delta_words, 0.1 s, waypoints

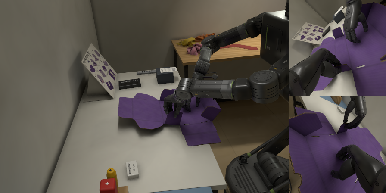R 194 728 1259, 3 100 -3, -78 1 -63, 49, tips 15 14 124, 21 79 126, 4 77 125, -13 80 121, -28 82 109. L 85 675 1115, -11 99 4, 32 8 -94, 0, tips 12 -38 124, 21 -49 124, 4 -54 125, -13 -59 121, -28 -50 109. Base. Camera 1546, -4 45 89, 100 10 0

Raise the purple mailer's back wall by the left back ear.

R right 4 down 15 away 4 tipaway 1 tipright 1 open 8t499500500i499497499m500520504r500500500l500500500 L right 29 away 4 tipnear 2 tipleft 8 open 1t506488496i500505498m500503498r500504499l500500500 B500500500
